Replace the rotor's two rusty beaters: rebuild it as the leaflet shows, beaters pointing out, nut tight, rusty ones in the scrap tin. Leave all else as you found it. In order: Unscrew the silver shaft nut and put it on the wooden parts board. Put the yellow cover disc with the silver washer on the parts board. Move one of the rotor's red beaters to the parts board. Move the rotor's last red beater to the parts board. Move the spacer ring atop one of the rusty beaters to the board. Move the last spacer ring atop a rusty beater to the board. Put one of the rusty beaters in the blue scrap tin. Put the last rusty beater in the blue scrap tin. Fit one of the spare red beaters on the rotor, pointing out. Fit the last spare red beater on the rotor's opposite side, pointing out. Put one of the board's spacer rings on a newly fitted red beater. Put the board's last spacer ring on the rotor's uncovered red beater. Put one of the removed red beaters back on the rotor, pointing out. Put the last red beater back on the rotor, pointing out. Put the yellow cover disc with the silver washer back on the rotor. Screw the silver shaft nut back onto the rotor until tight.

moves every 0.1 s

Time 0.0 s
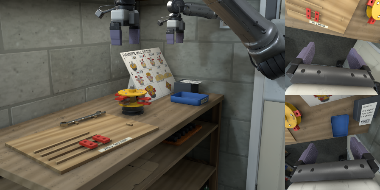C514 R545527631500600500554500584094e625493644 L489519509500600499554501584094e535471442

hold
B500503502
B500511507
B500523515
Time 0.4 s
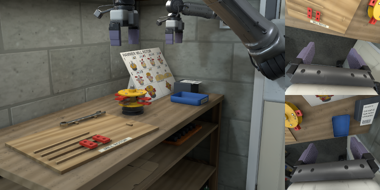C514 R542526628500600500553500585094e623493642 L487519505500600499553500585094e534471440

B501535522
B501545528
B502553533
B504560538
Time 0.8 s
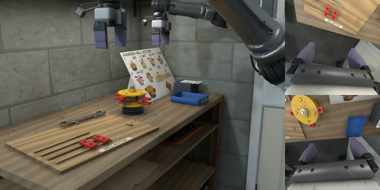C514 R522527601500600500545500589094e603493625 L478519475500600499545500589094e531471417

B506565541
B508567543
B511566543
B512564541
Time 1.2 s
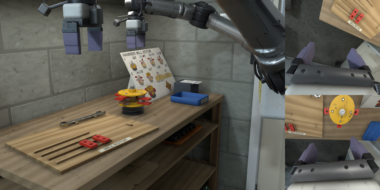C514 R493527563500600500533500594094e572493597 L465519431500600499534501594094e526471381

B513560538
B514553535
B513545530
B511536524
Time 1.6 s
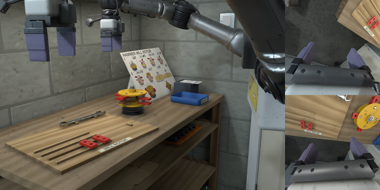C514 R472526531500600500524500597094e546493571 L457519398500600499524500597094e523471352

B508526518
B505514511
hold
hold
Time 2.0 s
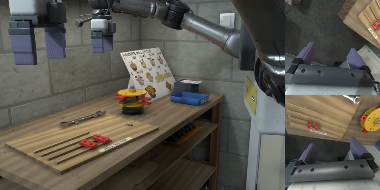C514 R467526523500600500521500598094e537493563 L456519390500600500522500598094e523471342

hold
hold
hold
hold
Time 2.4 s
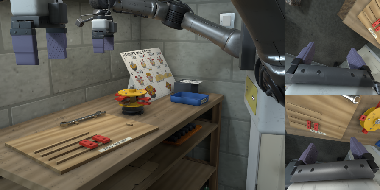C514 R467526523500600500521500598094e538493563 L456519390500600499522501598094e523471343

hold
R501495502500506500460
R502490506500514500460
R504493513500531500460
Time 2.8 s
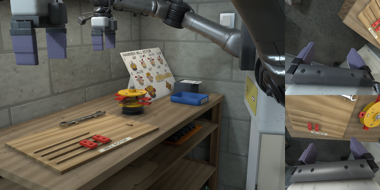C514 R468524525500600500536500593094e538492563 L456519390500600499522501598094e523471343

R507500518500547500500
R508507521500554500500e514496512
R508511522500556500460e515496512
R508513522500557500460e515498513
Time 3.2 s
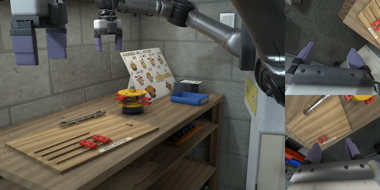C514 R471527534500600500592500540065e544491568 L456519390500600499522500598094e523471343

R509514522500557500463e514500513
R508514521500556500500e514500512
R508514522500557500500e513500511
R508514522500557500500e513500511
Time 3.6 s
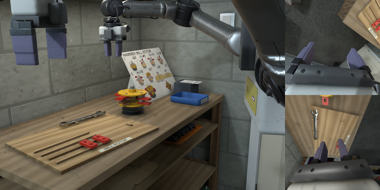C514 R475533543500600500591500458032e550491573 L456519390500600499522500598094e523471343

R508514522500557500500e513500510
R508514522500556500500e513500509
R508514522500556500500
R508513522500557500500
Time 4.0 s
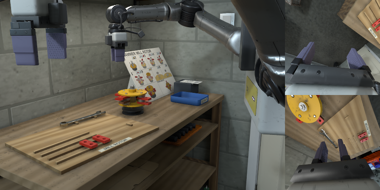C514 R478539553500600500531500405032e555491577 L456519390500600499522500598094e523471343

R508514521500557500500
R509514521501557500500e511508511
R508515522501557500500
R508515522500557500500e511511511
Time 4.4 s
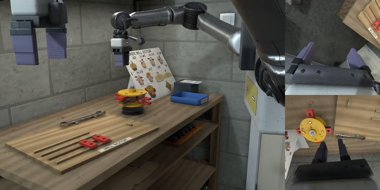C514 R481546562500600500449500414032e560494582 L456519390500600499522501598094e523471343

R508514522500556500500e511512511
R508514522500556500500e511513511
R508514522500557500500e510515511
R508514522500557500500e510511509
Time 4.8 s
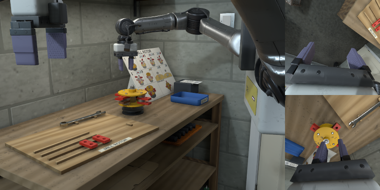C514 R485552571500600500402500479032e565499586 L456519390500600499522501598094e523471343

R508514522500557500500e511509508
R508514522500557500500e510511508
R508516521500557500500e509513508
R508519521500556500500e509511507
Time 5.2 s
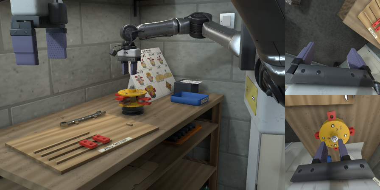C514 R488558580500600500419500559032e569504590 L456519390500600499522501598094e523471343

R508521520500552500500e507507505
R506520514500536500500
R503516507500519500500
R501509503500508500500
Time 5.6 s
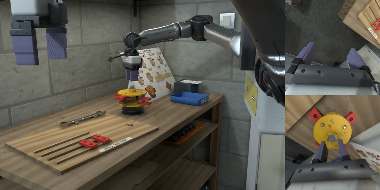C514 R490566586500600500454500589032e571507591 L456519390500600499522501598094e523471343

R500503501
hold
R500500500
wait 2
R500504500501500499500
